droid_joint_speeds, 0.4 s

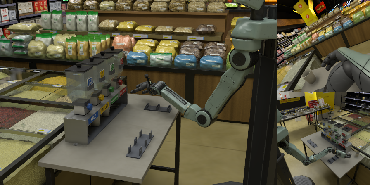R joints 55 22 93 -32 -51 105, 451 -655 806, 68 -60 -42, -66 -75 0, 74, tips 20 9 149, 31 102 150, 9 102 150, -13 49 79. Torso joints 424. Base. Camera 1031 1436 1512, -26 -91 -32, -96 28 -1

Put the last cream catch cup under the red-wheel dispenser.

[-0.02, 0.50, -0.85, -0.45, 0.14, 0.55, 0.36, 0.000, 0.000, 0.000, 0.000, 0.000, 0.000, 0.000, 0.000, 0.000, 0.000, 0.000, 0.000, 0.000, 0.000, 0.000, 0.000]
